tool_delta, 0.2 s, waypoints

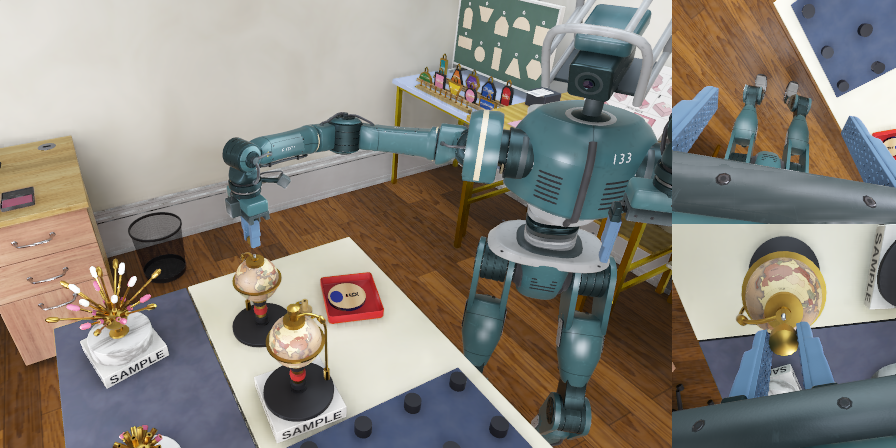R -195 670 955, 0 100 0, 56 0 -83, 23. L 460 467 606, 0 100 0, -96 0 28, 110. Base. Camera 1723, 0 55 83, 100 1 0

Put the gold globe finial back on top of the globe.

R500500502500500500494 L500500500 B500500500
